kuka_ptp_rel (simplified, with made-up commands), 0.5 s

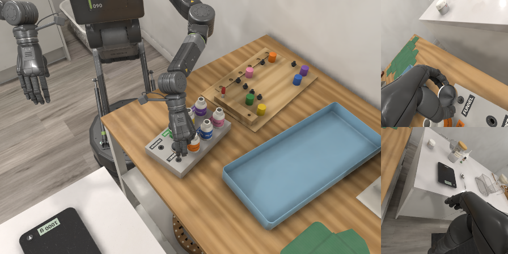R joints 119 51 -105 106 -102 71 -122, 518 -221 316, 0 0 -100, 100 0 0, 96, tips 15 -12 123, 21 106 124, 4 106 125, -13 107 122, -28 104 102. L joints 84 21 -90 56 59 -58 49, 692 161 124, -1 0 -100, -100 -9 1, 44, tips 15 -16 124, 24 -75 126, 7 -74 125, -10 -41 58, -21 -41 52. Torso joints 314. Base. Camera 1396 43 1081, -62 14 -77, 22 98 0

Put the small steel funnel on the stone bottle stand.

L: PTP_REL {A1 -1.20, A2 -0.71, A3 0.14, A4 -1.80, A5 -0.03, A6 1.23, A7 -0.70}
L: GRIP(29.1)
